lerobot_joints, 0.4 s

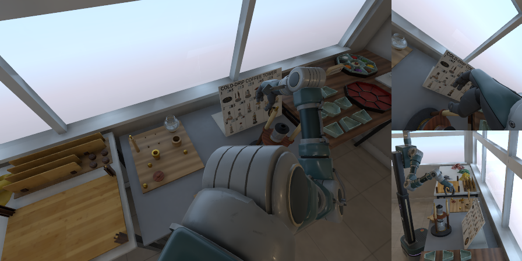R joints -38 25 88 107 53 -82 -13, 88 -655 346, -1 -5 -100, 69 -72 2, 38, tips 15 21 124, 24 73 126, 6 74 125, -10 40 66, -21 39 59. Torso joints 851. Base. Head -61 53. Camera 84 -71 844, 29 -53 -80, -88 -48 0
{"j1.pos": -37.7, "j2.pos": 24.6, "j3.pos": 87.5, "j4.pos": 107.2, "j5.pos": 52.5, "j6.pos": -82.0, "j7.pos": -12.7, "grip.pos": 39, "thumb_x.pos": 15.0, "thumb_y.pos": 20.6, "thumb_z.pos": 124.4, "index_x.pos": 23.7, "index_y.pos": 73.1, "index_z.pos": 125.5, "middle_x.pos": 6.2, "middle_y.pos": 73.6, "middle_z.pos": 125.4, "ring_x.pos": -10.1, "ring_y.pos": 40.3, "ring_z.pos": 65.8, "little_x.pos": -21.4, "little_y.pos": 39.0, "little_z.pos": 59.2, "t1.pos": 850.7, "forward.pos": 0.0, "left.pos": 0.0, "turn_left.pos": 0.0, "pan.pos": -61.3, "tilt.pos": 52.8}

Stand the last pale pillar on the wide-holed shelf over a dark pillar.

{"j1.pos": -32.0, "j2.pos": 23.8, "j3.pos": 74.3, "j4.pos": 117.2, "j5.pos": 43.1, "j6.pos": -82.9, "j7.pos": -0.4, "grip.pos": 40, "thumb_x.pos": 15.1, "thumb_y.pos": 20.7, "thumb_z.pos": 124.4, "index_x.pos": 23.7, "index_y.pos": 73.2, "index_z.pos": 125.5, "middle_x.pos": 6.2, "middle_y.pos": 73.5, "middle_z.pos": 125.4, "ring_x.pos": -10.2, "ring_y.pos": 40.0, "ring_z.pos": 65.9, "little_x.pos": -20.9, "little_y.pos": 38.2, "little_z.pos": 58.7, "t1.pos": 850.7, "forward.pos": 0.0, "left.pos": 0.0, "turn_left.pos": 0.0, "pan.pos": -61.2, "tilt.pos": 52.8}
